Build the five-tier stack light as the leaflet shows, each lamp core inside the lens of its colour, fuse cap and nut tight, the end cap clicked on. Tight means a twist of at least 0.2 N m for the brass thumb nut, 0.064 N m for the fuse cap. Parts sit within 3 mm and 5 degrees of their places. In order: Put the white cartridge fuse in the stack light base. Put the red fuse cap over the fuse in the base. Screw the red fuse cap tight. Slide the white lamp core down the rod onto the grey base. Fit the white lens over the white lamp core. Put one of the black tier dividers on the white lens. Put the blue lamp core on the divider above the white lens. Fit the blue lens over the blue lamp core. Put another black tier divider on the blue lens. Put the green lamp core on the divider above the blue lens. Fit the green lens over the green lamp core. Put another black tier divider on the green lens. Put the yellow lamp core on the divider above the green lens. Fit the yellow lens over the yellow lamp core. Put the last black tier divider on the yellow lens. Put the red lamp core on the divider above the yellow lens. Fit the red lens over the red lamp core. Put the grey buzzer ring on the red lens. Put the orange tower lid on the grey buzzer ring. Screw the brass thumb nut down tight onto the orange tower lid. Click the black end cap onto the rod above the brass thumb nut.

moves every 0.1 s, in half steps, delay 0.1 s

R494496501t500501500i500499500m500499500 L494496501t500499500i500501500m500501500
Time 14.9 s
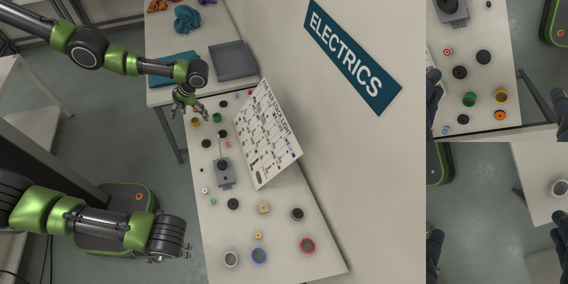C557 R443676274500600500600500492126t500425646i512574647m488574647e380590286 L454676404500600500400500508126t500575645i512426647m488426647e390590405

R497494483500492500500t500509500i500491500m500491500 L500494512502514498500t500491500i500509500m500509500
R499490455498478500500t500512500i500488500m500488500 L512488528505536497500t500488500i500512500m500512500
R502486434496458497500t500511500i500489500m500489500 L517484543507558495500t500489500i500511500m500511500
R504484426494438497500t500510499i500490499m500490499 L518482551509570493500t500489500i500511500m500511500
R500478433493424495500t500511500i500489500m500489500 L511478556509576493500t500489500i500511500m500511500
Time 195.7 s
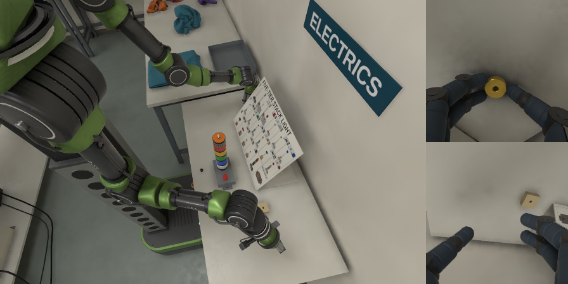C557 R525693289526594522447495584056t500463645i512537647m488536647e418646315 L527731473498600497563503578020t500519645i512481647m488482646e444639434

Li500499500m500504500
Lt500499500i500502500m500501500
L498496499t500495499i500505499m500502499
L498478499t500493499i500506499m500502499
L497454497500502500500t500494498
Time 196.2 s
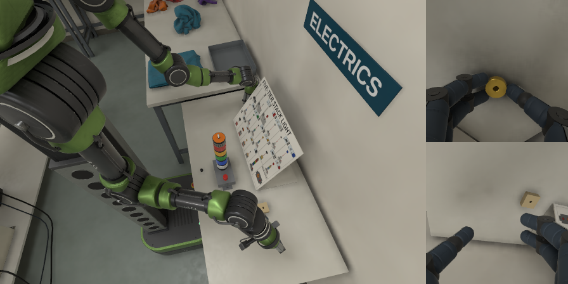C557 R525693289526594522447495584056t500463645i512537647m488536647e418646315 L527731473497600497563504578019t500519645i512482647m488484647e443639434

L493420490500504500500m500504499
L489394482500506500500
L479382469500508500500i500505498
L472378456500510500500
L465382442500512500500
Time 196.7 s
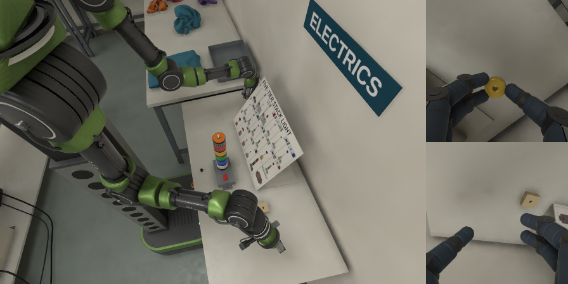C557 R525693289526594522447495584056t500463645i512537647m488536647e418646315 L525712469498600498566503575018t500518645i512482647m488484647e432643429

L462386434499512502500
L459392426499512502500
L457398421499512502500
L452402417499512502500
L452406412499512502500
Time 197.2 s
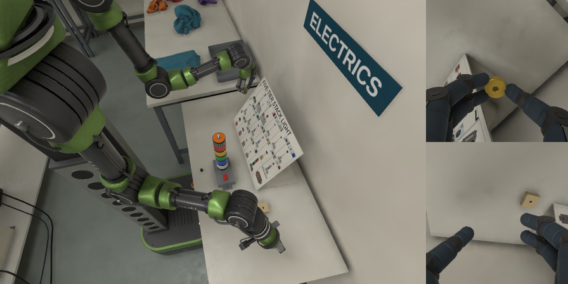C557 R525693289526594522447495584056t500463645i512537647m488536647e418646315 L518691456498600498572503570018t500518645i512482647m488484647e423646424

L452410408497510501500
L452416403497510501500
L453420401497510501500
L454424398499510502500
L456426394499510502500
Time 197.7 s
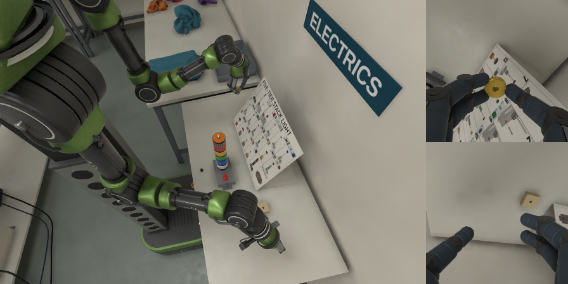C557 R525693289526594522447495584056t500463645i512537647m488536647e418646315 L507670434498600498578503563018t500518645i512482647m488484647e414647421

L456432390499510502500
L458440384499510502500
L460448381499510502500
L462458375497510501500
L464470371497510501500
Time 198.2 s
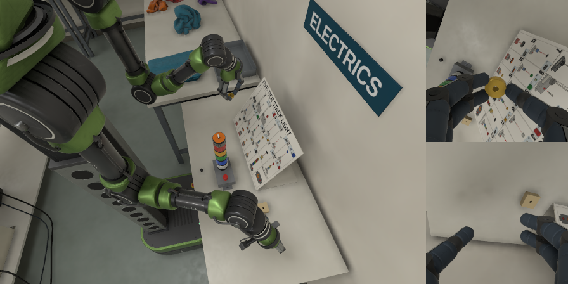C557 R525693289526594522447495584056t500463645i512537647m488536647e418646315 L498656410497600499582503557018t500518645i512482647m488484647e415647418

L465484370497508501500
L462496371499506502500
L461508374499504502500
L462514381
L466516401497502501500
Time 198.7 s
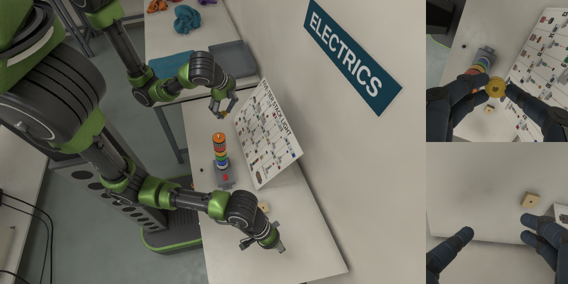C557 R526693289526594522447495584056t500463645i512537647m488536647e418646315 L491654385497600499585503553018t500518645i512482647m488484647e417646414

L472514426
L482508457
hold
L495500496
hold
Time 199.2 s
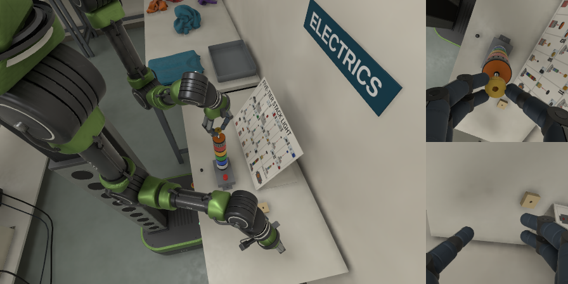C557 R525693289526594522447495584056t500463645i512537647m488536647e418646315 L486657370496600498585504552018t500518645i512482647m488484647e419646411

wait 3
L497500503
hold
hold
L497498503
hold
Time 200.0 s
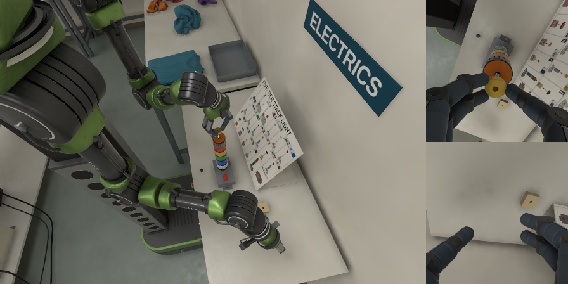C557 R525693289526594522447495584056t500463645i512537647m488536647e418646315 L486657370496600498585504552018t500518645i512482647m488484647e418646411

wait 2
L498504499
L498512499
L498516499
L497516501
L499516502
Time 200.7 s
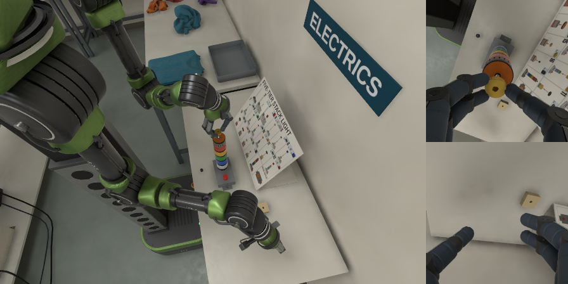C557 R525693289526594522447495584056t500463645i512537647m488536647e418646315 L486659369496600498585504552018t500518645i512482647m488484647e417646411

L497518501
L497520501t500496499m500505498
L497520501
L497518501
L497514501
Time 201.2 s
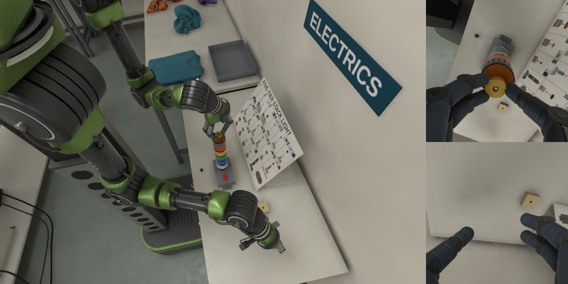C557 R525693289526594522447495584056t500463645i512537647m488536647e418646315 L486663369496600498585504552018t500518645i512482646m488484646e416646413

L497508501
hold
hold
hold
L497500501501526498500t500492498i500506498m500506498
L497500501500550500500t500489496i500509497m500508497
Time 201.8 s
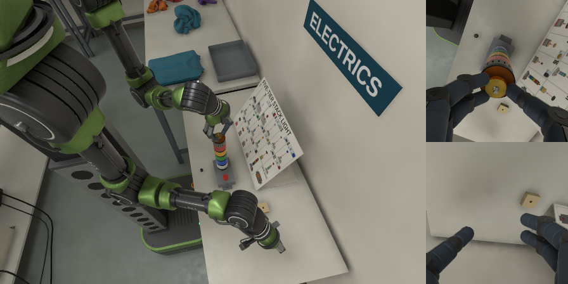C557 R525693289526594522447495584056t500463645i512537647m488536647e418646315 L486665370496600498586504551018t500519645i512482646m488484646e415646414

L497498501500568500500
L496498498500570500500t500489496
L496498500500550500500
hold
L497498501498510499500
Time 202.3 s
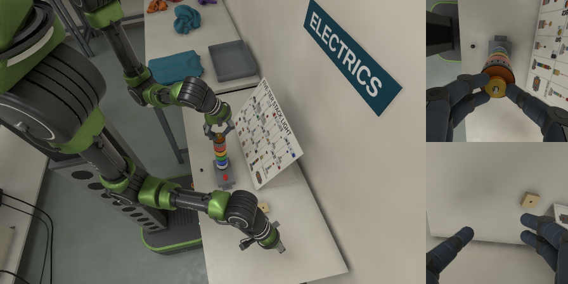C557 R526693289526594522447495584056t500463645i512537647m488536647e418646315 L486665369496600500599504513017t500518645i512483646m488485646e412647417

hold
hold
hold
L497498501500498500500t500495499i500505499m500504499
L496498500t500499500i500501500m500501500
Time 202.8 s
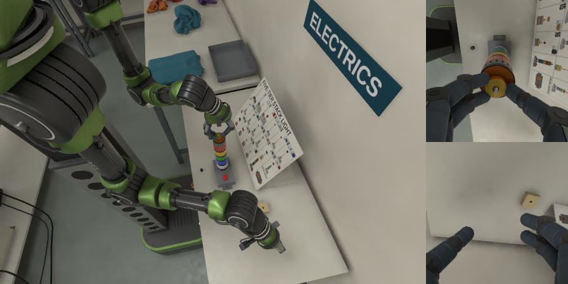C557 R525693289526594522447495584056t500463645i512537647m488536647e418646315 L486665369496600500600504509017t500518645i512483646m488485646e411647417

L488498501t500502500i500498500m500498500
L480496500t500503500i500497500m500497500
L475496482t500503500i500496500m500496500
L472498465t500501499i500496500m500496500
L464500464
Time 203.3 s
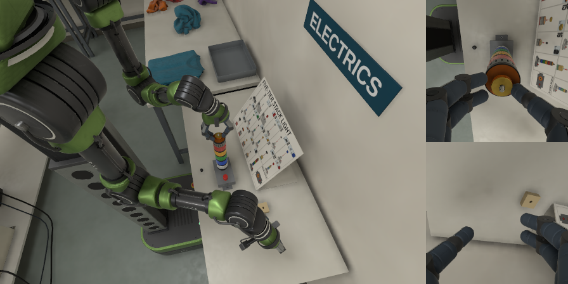C557 R526693289526594522447495584056t500463645i512537647m488536647e418646315 L484664368496600500599504509029t500526646i512479647m488482646e411647418

L456500480t500495498
L454500510t500494498
L461500537
L481500555t500497499
L501500564
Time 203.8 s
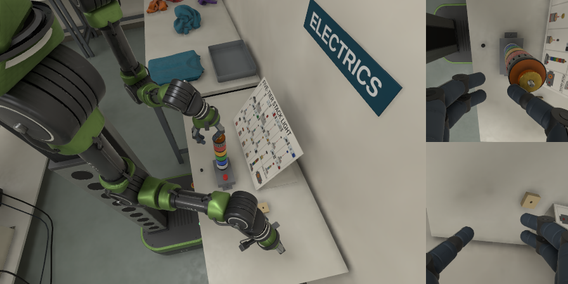C557 R525693289526594523447495584056t500463645i512537647m488536647e418646315 L476664368496600500600504509023t500519643i512477647m488480646e406647422

L524500548t500502501
L538502524t500503501
L540500490t500503501m500498500
L532500464t500503501
L513498447
